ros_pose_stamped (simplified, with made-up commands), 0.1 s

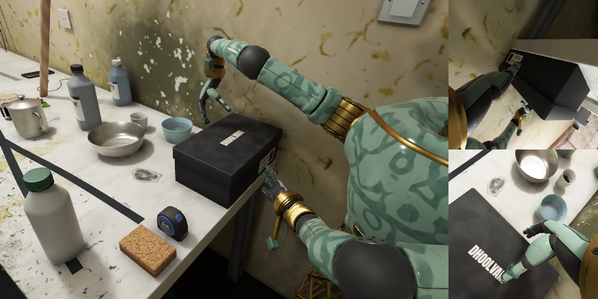R 254 -492 904, -31 57 -76, 52 -57 -64, 81, tips 13 -10 103, 18 89 104, 3 90 105. L 247 -248 845, 62 -78 7, 75 61 23, 24, tips 47 -87 62, 22 -118 84, 3 -129 86. Camera 496 181 1235, -32 -78 -54, -94 34 7
right_pose: {position: {x: 0.2539, y: -0.4919, z: 0.9037}, orientation: {x: -0.884, y: -0.312, z: 0.053, w: 0.343}}
right_gripper: {position: 0.0806}
right_thumb: {thumb_x: 0.0126, thumb_y: -0.0103, thumb_z: 0.1033}
right_index: {index_x: 0.0178, index_y: 0.0890, index_z: 0.1043}
right_middle: {middle_x: 0.0034, middle_y: 0.0896, middle_z: 0.1053}
left_pose: {position: {x: 0.2472, y: -0.2475, z: 0.8454}, orientation: {x: 0.367, y: 0.573, z: -0.241, w: 0.692}}
left_gripper: {position: 0.0237}
left_thumb: {thumb_x: 0.0472, thumb_y: -0.0873, thumb_z: 0.0622}
left_index: {index_x: 0.0224, index_y: -0.1182, index_z: 0.0844}
left_middle: {middle_x: 0.0033, middle_y: -0.1290, middle_z: 0.0855}

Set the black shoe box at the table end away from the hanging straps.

right_pose: {position: {x: 0.2516, y: -0.4933, z: 0.8774}, orientation: {x: -0.884, y: -0.312, z: 0.052, w: 0.343}}
left_pose: {position: {x: 0.2406, y: -0.2616, z: 0.8344}, orientation: {x: 0.367, y: 0.574, z: -0.241, w: 0.691}}
left_gripper: {position: 0.0241}
left_thumb: {thumb_x: 0.0471, thumb_y: -0.0876, thumb_z: 0.0622}
left_index: {index_x: 0.0228, index_y: -0.1206, index_z: 0.0812}
